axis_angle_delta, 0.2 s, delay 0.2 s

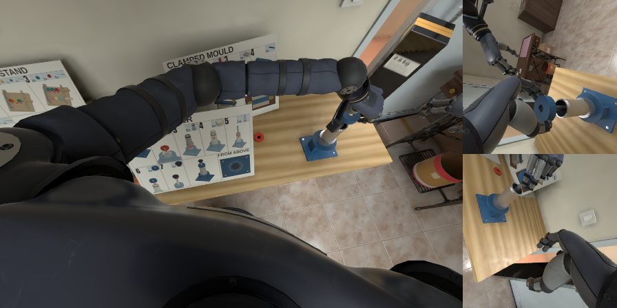R 579 -462 264, 30 -13 -95, 42 91 1, 65, tips 15 7 124, 23 87 125, 6 87 125, -10 40 66, -21 40 60. L 535 -224 251, 41 -1 -91, 3 100 0, 49, tips 15 -14 124, 24 -78 126, 6 -78 125, -10 -42 56, -22 -42 51. Base. Head 18 68. Camera 105 17 759, 36 12 -93, 31 -95 0

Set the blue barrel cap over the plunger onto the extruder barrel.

right position: 0.0 0.0 0.0; gripper: 6.5; thumb: 0.0 0.0 0.0; index: 0.0 0.0 0.0; middle: 0.0 0.0 0.0; ring: 0.0 0.0 0.0; little: 0.0 0.0 0.0
left position: -0.1 0.0 -1.0; rotation: -0.71 -0.55 -0.44 0.1; gripper: 3.4; thumb: 0.1 -2.1 -0.3; index: -0.1 1.1 -0.1; middle: 0.0 1.0 -0.2; ring: 0.0 0.0 0.0; little: 0.1 0.1 0.1
base: 0.0 0.0 0.0
